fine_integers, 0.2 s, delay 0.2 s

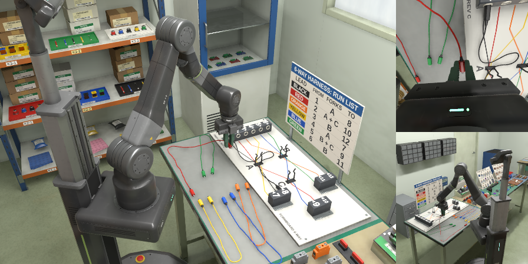R 342 365 108, 0 -1 -100, 82 57 -1, 13. Base. Camera 517 -916 1054, -19 80 -56, 98 21 -4
34192,36493,10810,14622,27783,-111,1290,0,0,0

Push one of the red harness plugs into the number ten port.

42290,41102,10683,14596,27800,-101,0,-9,15,1
